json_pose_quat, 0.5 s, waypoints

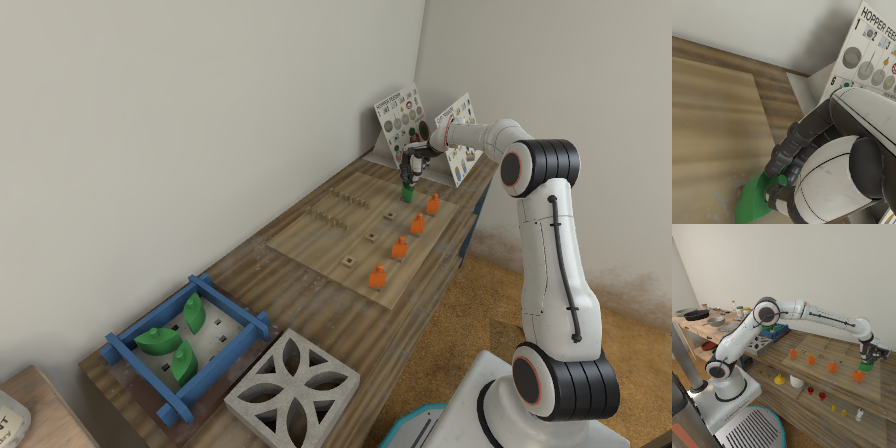R 665 -524 102, 5 -4 -100, 85 -52 7, 6, tips 21 51 176, 34 77 178, 9 79 178, -14 57 88, -30 56 80. Base. Camera 165 440 736, 52 -58 -63, -74 -67 1
{"arm": {"position": [0.665, -0.524, 0.102], "rotation": [0.031, 0.872, 0.488, 0.013], "gripper": 0.006, "thumb": [0.021, 0.051, 0.176], "index": [0.034, 0.077, 0.178], "middle": [0.009, 0.079, 0.178], "ring": [-0.014, 0.057, 0.088], "little": [-0.030, 0.056, 0.080]}, "base": [0.000, 0.000, 0.000]}

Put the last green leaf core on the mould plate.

{"arm": {"position": [0.664, -0.471, 0.190], "rotation": [0.028, 0.847, 0.530, 0.013], "gripper": 0.000, "thumb": [0.023, 0.062, 0.173], "index": [0.033, 0.072, 0.176], "middle": [0.009, 0.074, 0.176], "ring": [-0.014, 0.059, 0.081], "little": [-0.030, 0.058, 0.074]}}
